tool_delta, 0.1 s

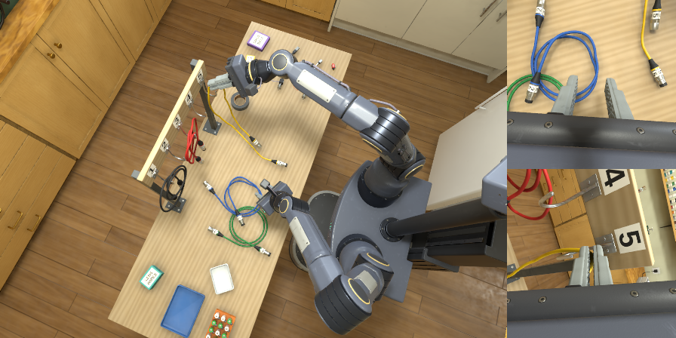R -125 816 499, -91 41 -2, -39 -85 37, 5. L 27 1084 232, -39 82 42, 73 0 68, 34. Base. Camera 1222, -1 96 28, 100 1 0

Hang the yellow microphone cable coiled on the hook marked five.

R489492501500500500495 L500500500
